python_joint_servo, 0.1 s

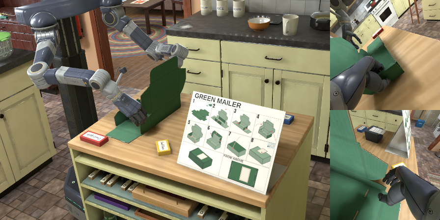R joints 37 75 -78 54 89 -58 14, 658 -191 89, -19 42 -89, 98 10 -16, 36, tips 15 21 124, 21 73 125, 4 73 125, -12 73 121, -27 75 109. L joints 23 50 -45 64 72 -86 -67, 544 81 34, 0 -6 -100, -4 100 -6, 2, tips 16 -35 123, 21 -53 125, 1 -52 125, -12 -53 121, -28 -53 109. Torso joints 600. Base. Camera 1815 -1149 885, -64 62 -46, 73 68 -9
right.servo_j([0.643, 1.307, -1.364, 0.934, 1.559, -1.018, 0.252])
right.gripper.move(0.036)
right.move_thumb(0.015, 0.021, 0.124)
right.move_index(0.021, 0.073, 0.125)
right.move_middle(0.004, 0.073, 0.125)
right.move_ring(-0.012, 0.073, 0.121)
right.move_little(-0.027, 0.075, 0.109)
left.servo_j([0.394, 0.879, -0.794, 1.109, 1.252, -1.502, -1.173])
left.gripper.move(0.002)
left.move_thumb(0.016, -0.035, 0.123)
left.move_index(0.021, -0.053, 0.125)
left.move_middle(0.001, -0.052, 0.125)
left.move_ring(-0.012, -0.053, 0.121)
left.move_little(-0.028, -0.053, 0.109)
torso.move(0.600)
base.move(0.000, 0.000, 0.000)

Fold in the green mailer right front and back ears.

right.servo_j([0.635, 1.304, -1.365, 0.929, 1.551, -1.009, 0.265])
right.move_little(-0.027, 0.076, 0.109)
left.servo_j([0.393, 0.870, -0.798, 1.098, 1.244, -1.490, -1.180])
left.gripper.move(0.000)
left.move_thumb(0.021, -0.076, 0.099)
left.move_index(0.019, -0.029, 0.113)
left.move_middle(0.005, -0.040, 0.119)
left.move_ring(-0.011, -0.049, 0.119)
left.move_little(-0.028, -0.052, 0.109)
